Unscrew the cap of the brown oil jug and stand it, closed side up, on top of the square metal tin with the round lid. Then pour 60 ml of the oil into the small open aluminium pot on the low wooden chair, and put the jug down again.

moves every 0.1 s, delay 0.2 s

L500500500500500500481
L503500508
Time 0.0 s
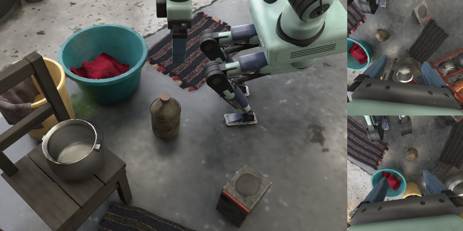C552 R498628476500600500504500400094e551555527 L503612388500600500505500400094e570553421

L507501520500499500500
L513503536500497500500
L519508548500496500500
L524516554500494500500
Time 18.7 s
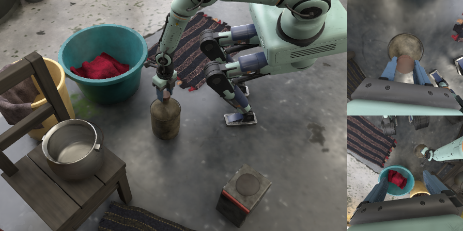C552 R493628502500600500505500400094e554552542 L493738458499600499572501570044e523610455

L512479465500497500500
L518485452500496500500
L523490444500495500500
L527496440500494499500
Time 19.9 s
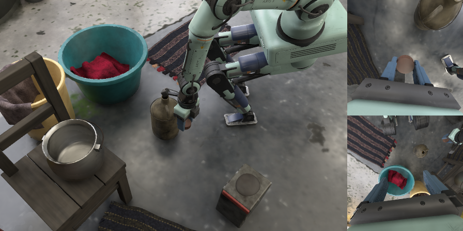C552 R493628502500600500505500400094e554552542 L517731411499600499560501580044e535599416

L542504447500493500500
L544503448500493500500
L546503449500493500500
L548503451500492500500
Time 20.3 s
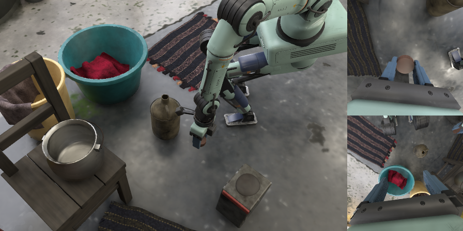C552 R493628502500600500505500400094e554552542 L530732393499600499553501585044e546600401

L549503453500492500500
L551503456500492500500
L552504458500492500500
L552506463500492500500e550509470
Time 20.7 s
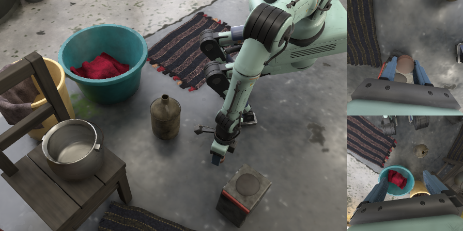C552 R493628502500600500505500400094e554552542 L545733378499600499546501589044e556601391

L548510468500493500500e546511475
L539515477500494500500
L528519484500495500500
L516516492
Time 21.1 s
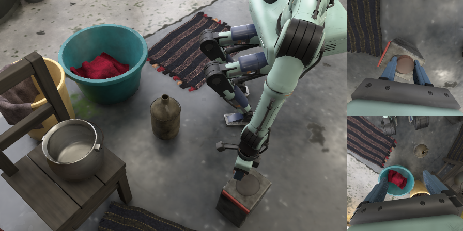C552 R493628502500600500505500400094e554552542 L564736364499600499537501593044e576605379

hold
hold
hold
hold
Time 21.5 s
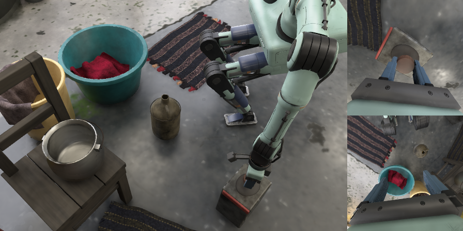C552 R493628502500600500505500400094e554552542 L570740361499600499533501594044e579609378

L500505501
L500510501
L500515501
L500516500
L500514500
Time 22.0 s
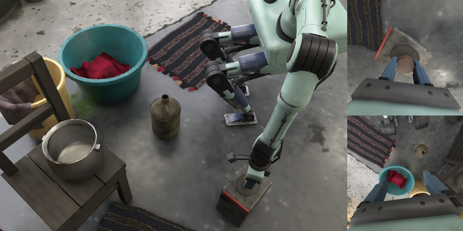C552 R493628502500600500505500400094e554552542 L570742362499600499533501594044e579610378

L500511500
L500507500
hold
hold
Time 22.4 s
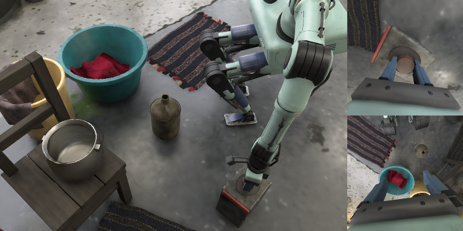C552 R493628502500600500505500400094e554552542 L570747362499600499533501594044e579615377

hold
L500500500
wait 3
L500500500500500500516
hold
hold
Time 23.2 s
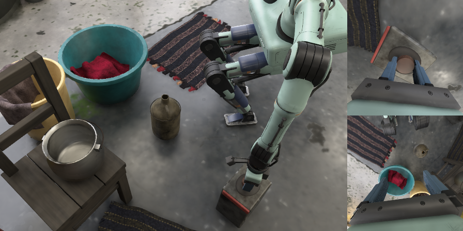C552 R493628502500600500505500400094e554552542 L570747362499600499533501594045e578615377

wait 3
L500497500
L499489500
L494479501500501500500
L485469504500503500500
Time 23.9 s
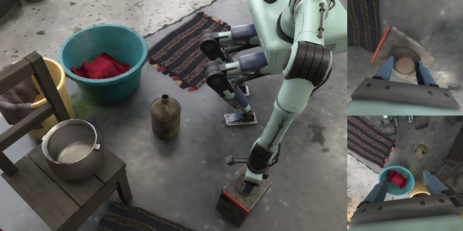C552 R493628502500600500505500400094e554552542 L570746362499600499533501594060e578614377

L472467510501508500500
L457473518503514500500
L446483527506520501500
L440493535511523503500
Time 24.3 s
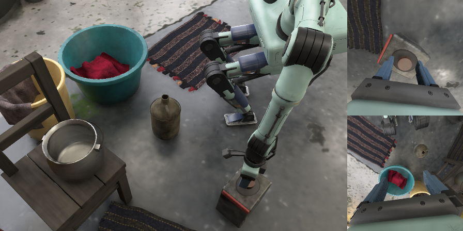C552 R493628502500600500505500400094e554552542 L562736364499600500541500591060e574605380

L440499541515524505500
L441502546518524508500e505526493
L443503549520524510500e506533493
L446503552521523511500e506538494
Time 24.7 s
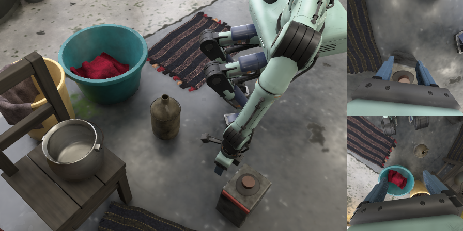C552 R493628502500600500505500400094e554552542 L544734375497599513561492579060e570605382

L448503554521522512500
L451502557521521513500
L453502559521519514500
L455502561520517515500
